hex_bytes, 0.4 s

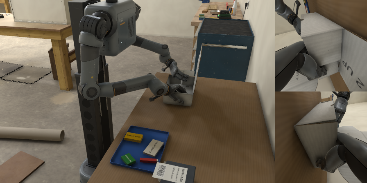R 247 708 1224, 71 70 -8, 27 -17 95, 9, tips 16 33 123, 24 58 123, 6 59 123, -14 60 121. L 303 679 1452, 85 46 -26, 29 0 96, 3, tips 16 -32 124, 24 -51 125, 6 -53 123, -13 -52 120. Base. Camera 741, -1 47 88, 100 2 0

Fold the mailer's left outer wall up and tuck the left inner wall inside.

800800800800800800FFF8008008008008008008008008008008008005D79A361585BC566F196480D8BA8018167148038006F980C7E170880C800800800
